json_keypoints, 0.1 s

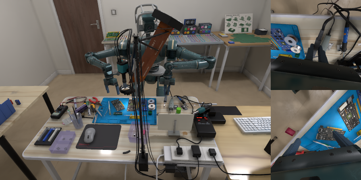R 418 -226 70, 15 15 -98, 36 91 20, 110. L 380 202 80, 32 0 -95, 4 100 1, 16. Base. Camera 1395 255 771, -81 -24 -54, -25 97 -6
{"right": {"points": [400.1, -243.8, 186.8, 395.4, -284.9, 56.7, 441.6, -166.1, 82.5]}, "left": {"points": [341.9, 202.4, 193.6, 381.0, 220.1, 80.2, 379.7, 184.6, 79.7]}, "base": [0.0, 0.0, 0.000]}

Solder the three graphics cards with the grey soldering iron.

{"left": {"points": [344.0, 201.4, 218.8, 369.3, 208.4, 101.3, 365.0, 188.9, 100.9]}, "base": [-0.1, 0.1, 0.000]}
